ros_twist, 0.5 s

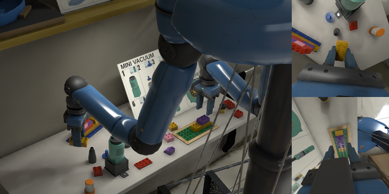R 370 -261 91, 0 0 -100, -100 1 0, 44. L 499 261 112, 1 0 -100, -64 77 0, 30. Base. Camera -613 960 1132, 62 -57 -54, -66 -75 3

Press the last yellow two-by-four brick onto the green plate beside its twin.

right_twist: {linear: {x: 0.000, y: 0.000, z: 0.000}, angular: {x: 0.00, y: 0.00, z: 0.00}}
right_gripper: {position: 0.044}
left_twist: {linear: {x: -0.061, y: -0.211, z: 0.070}, angular: {x: 0.01, y: 0.00, z: 0.50}}
left_gripper: {position: 0.018}
cmd_vel: {linear: {x: 0.000, y: 0.000}, angular: {z: 0.000}}
